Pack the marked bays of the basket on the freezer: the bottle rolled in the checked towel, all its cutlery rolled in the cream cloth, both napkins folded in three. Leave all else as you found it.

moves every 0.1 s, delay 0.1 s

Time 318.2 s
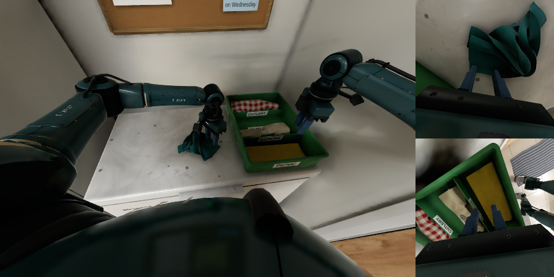C549 R578592342500600500488500401029e610544273 L503618353500600500436500577036e433551329

L511506502
L512508502500500501500
L507508502
L504508500
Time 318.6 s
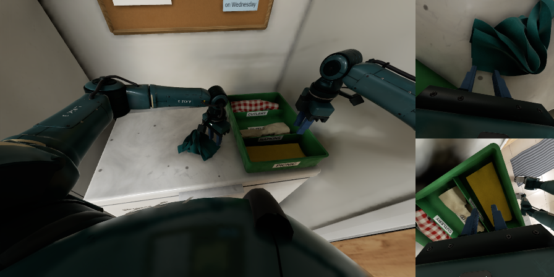C549 R578592342500600500488500401029e610544273 L507621354499600500436500576036e438552330

L501509500
L500509500
L500508500
L501505500
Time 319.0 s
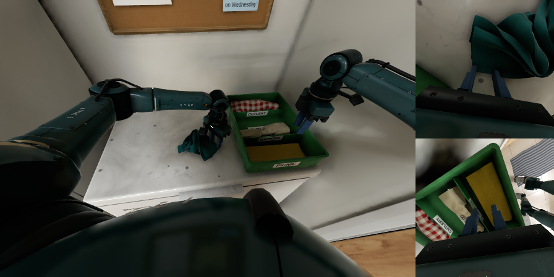C549 R578592342500600500488500401029e610544273 L507625354500600500435500576036e439554329

hold
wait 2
L499501500
L499502500
L500504500
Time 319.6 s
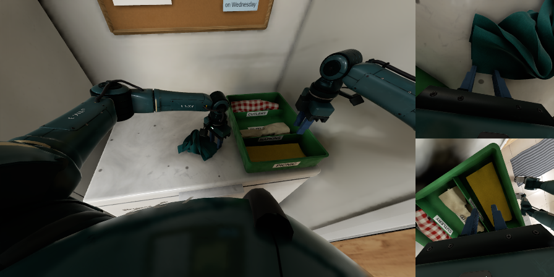C549 R578592342500600500488500401029e610544273 L507626354500600500435500576036e439554329

L500504500
L500505500
hold
hold
hold
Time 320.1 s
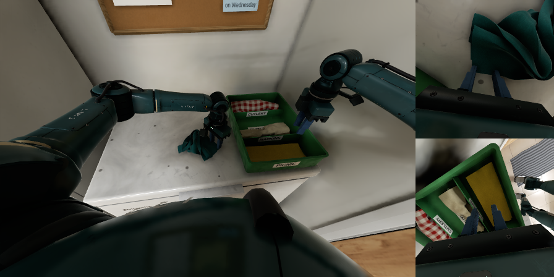C548 R578592342500600500488500401029e610544274 L508626354499600500435499576036e439554330

L499505500500500500497
hold
L498504501500500499493
L497504502
L497504502499500500496
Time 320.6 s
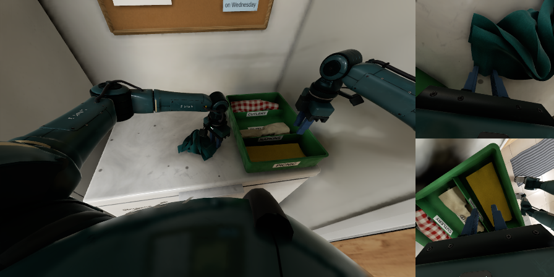C548 R578592342500600500488500401029e610544274 L507626354500600501435500576028e438554329

L497504502
L497504502500500500495
L497504503500500500500
L497504502500500500495
